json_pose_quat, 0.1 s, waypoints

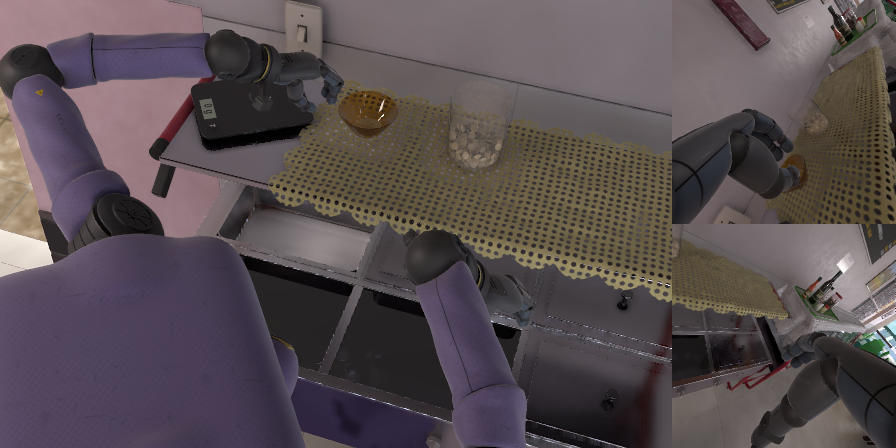R 476 36 1398, 0 0 -100, 100 0 0, 83, tips 17 -11 104, 26 92 107, 7 92 107. L 391 536 1408, 32 9 -94, -93 -16 -33, 18, tips 17 -25 104, 26 -59 106, 7 -59 106. Camera 44 -616 2379, 22 65 -73, 95 -30 2
{"right": {"position": [0.476, 0.036, 1.398], "rotation": [0.000, -0.707, -0.707, 0.002], "gripper": 0.083, "thumb": [0.017, -0.011, 0.104], "index": [0.026, 0.092, 0.107], "middle": [0.007, 0.092, 0.107]}, "left": {"position": [0.391, 0.536, 1.408], "rotation": [0.139, -0.754, 0.634, -0.096], "gripper": 0.018, "thumb": [0.017, -0.025, 0.104], "index": [0.026, -0.059, 0.106], "middle": [0.007, -0.059, 0.106]}}

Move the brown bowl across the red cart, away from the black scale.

{"right": {"position": [0.476, 0.035, 1.398], "rotation": [0.000, -0.707, -0.707, 0.001]}, "left": {"position": [0.415, 0.581, 1.358], "rotation": [0.201, -0.766, 0.595, -0.135], "gripper": 0.034, "thumb": [0.016, -0.015, 0.106], "index": [0.026, -0.065, 0.107], "middle": [0.007, -0.065, 0.107]}}
